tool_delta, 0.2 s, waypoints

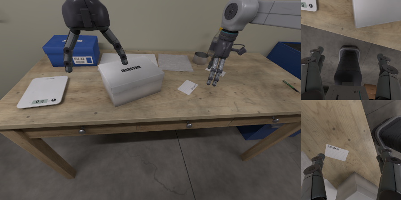R 299 307 496, 0 100 -4, -27 -3 -96, 126, tips 0 -75 146, 12 74 147, -12 74 147. L -134 192 330, 0 100 0, 95 0 32, 126, tips 0 75 145, 12 -74 147, -12 -74 147. Camera 469, 5 71 70, 100 -7 0

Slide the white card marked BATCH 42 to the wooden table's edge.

R493492534501499482500 L500500500500500500500
